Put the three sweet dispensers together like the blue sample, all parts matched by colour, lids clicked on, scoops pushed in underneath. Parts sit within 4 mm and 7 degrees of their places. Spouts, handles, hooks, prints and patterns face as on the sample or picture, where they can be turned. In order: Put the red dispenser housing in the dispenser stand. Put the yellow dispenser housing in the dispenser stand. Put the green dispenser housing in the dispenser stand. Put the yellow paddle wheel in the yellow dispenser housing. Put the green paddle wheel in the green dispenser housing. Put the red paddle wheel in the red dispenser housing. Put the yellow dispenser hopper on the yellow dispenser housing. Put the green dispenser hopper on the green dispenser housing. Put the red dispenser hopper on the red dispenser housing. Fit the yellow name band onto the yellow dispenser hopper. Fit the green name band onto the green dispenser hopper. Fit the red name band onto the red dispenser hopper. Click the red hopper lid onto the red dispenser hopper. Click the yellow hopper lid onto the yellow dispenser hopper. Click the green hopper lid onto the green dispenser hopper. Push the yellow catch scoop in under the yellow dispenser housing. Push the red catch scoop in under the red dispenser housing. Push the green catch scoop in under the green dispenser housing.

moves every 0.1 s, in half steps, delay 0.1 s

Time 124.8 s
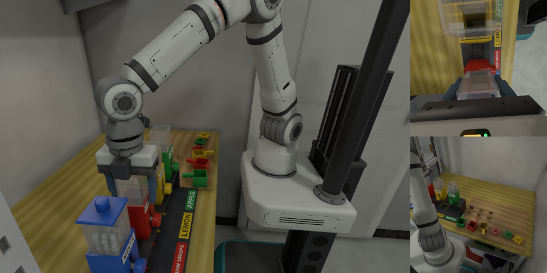C526 R463584343500600500600500494074e529482389

R502396507500502500462
R505394525500504500500
R510404547500508500500
R518430575501514498500
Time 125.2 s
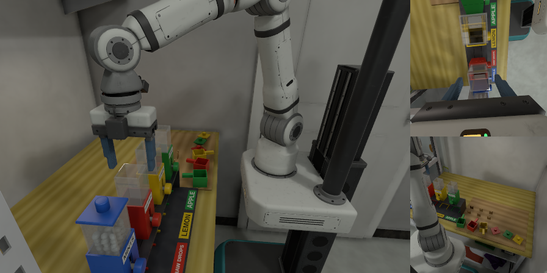C526 R464564346499600499600500492069e536478395

R523458595501518498500
R523486608500520500500
R524504610502520501500
R524512610502520501500
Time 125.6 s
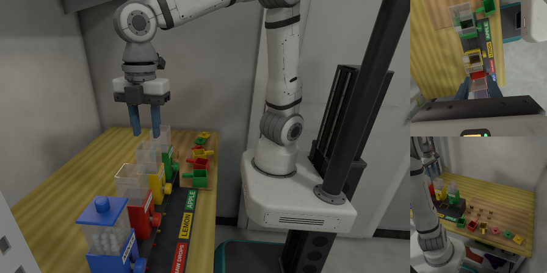C526 R468556367500600499598500479036e546473406

R524514610503520499500
R524514610501520498500
R526514611500520500500
R524514610502520501500
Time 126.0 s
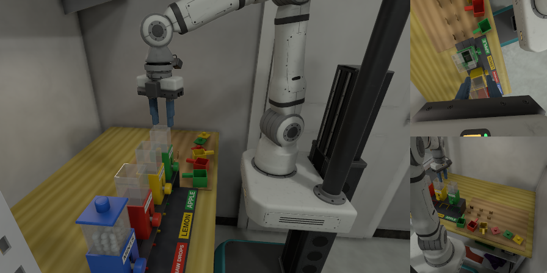C526 R473559390500600499593499464036e556471414

R524514610502520501500
R524514610503520499500
R524514610503520499500
R524514610502520501500
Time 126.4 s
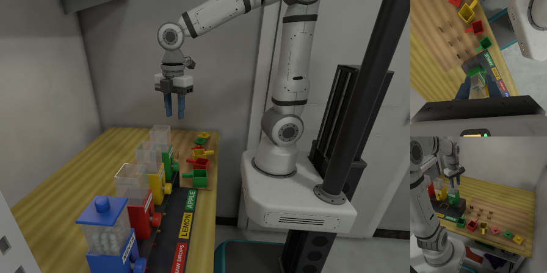C526 R479562413500600499587500451036e564470417

R523514612502520501500
R525516613503520499500
R523516612503520499500
R523514612500520500500
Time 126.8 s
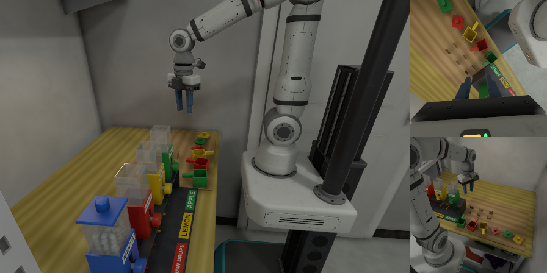C526 R484565436500600500579500438036e567470417

R523514612500520500500
R523516612503520499500
R522518612503520499500
R522522610502520501500
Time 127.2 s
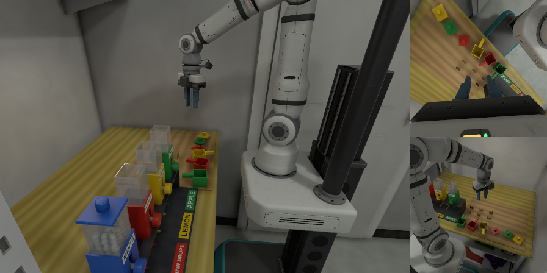C526 R490569460500600499569499427036e563470419

R523532606502520501500
R521554595503516499500
R517576581503514499500
R509594557503510499500
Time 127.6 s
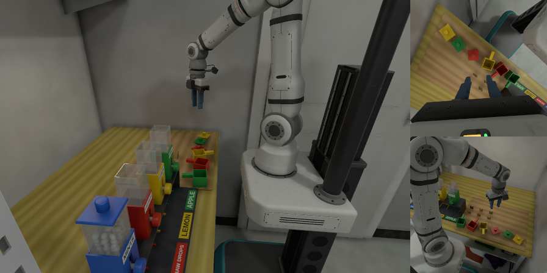C526 R495580482500600499557500418036e553472430

R506606535502506501500
R502614515
R501614504
R500612500
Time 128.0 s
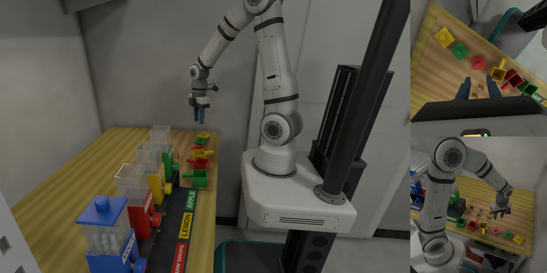C526 R496600487500600500555500417036e544475440

R501604498
R500584500500500500500
R500558500
R500530500
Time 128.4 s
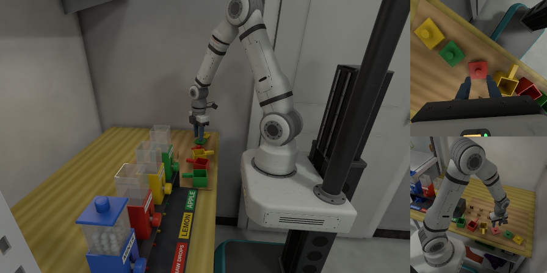C526 R496620487500600500555500417036e532483451

hold
hold
hold
R498516499
R496532499
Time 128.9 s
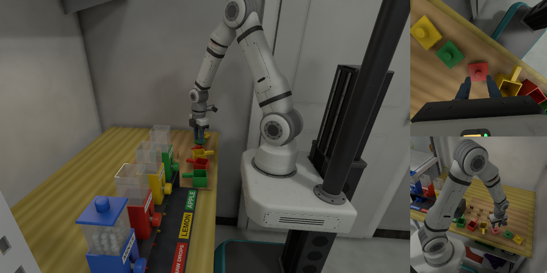C526 R496622487500600500555500417036e530484453

R496538499
R498532499
R501528498
R500526500500500500492
